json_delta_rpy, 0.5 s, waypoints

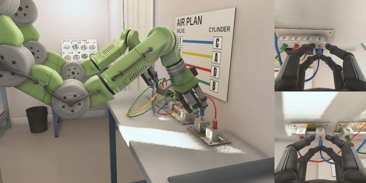R 640 -209 84, 50 0 -87, 0 100 0, 26, tips 18 -21 146, 18 21 146, -18 10 147, -18 -7 146. L 646 227 83, 47 0 -88, 0 100 0, 25, tips 18 21 146, 18 -21 147, -18 -11 147, -18 6 146. Base. Camera 253 -830 321, 27 93 -24, 96 -28 -1

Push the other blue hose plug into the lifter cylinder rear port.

{"right": {"position": {"x": 2.9, "y": 0.0, "z": -9.9}, "rotation": {"roll": 0.5, "pitch": -0.1, "yaw": 0.4}, "thumb": {"thumb_x": 0.0, "thumb_y": -0.7, "thumb_z": -0.1}, "index": {"index_x": 0.0, "index_y": 0.3, "index_z": 0.1}, "middle": {"middle_x": 0.0, "middle_y": -45.5, "middle_z": -36.8}, "ring": {"ring_x": 0.0, "ring_y": 44.7, "ring_z": -36.1}}, "left": {"position": {"x": 2.5, "y": -0.1, "z": -9.1}, "thumb": {"thumb_x": 0.0, "thumb_y": 0.1, "thumb_z": 0.0}, "index": {"index_x": 0.0, "index_y": -0.4, "index_z": 0.1}, "middle": {"middle_x": 0.0, "middle_y": 45.6, "middle_z": -35.9}, "ring": {"ring_x": 0.0, "ring_y": -44.0, "ring_z": -37.0}}, "base": {"forward": -0.5, "left": 0.2, "turn_left": 0.0}}
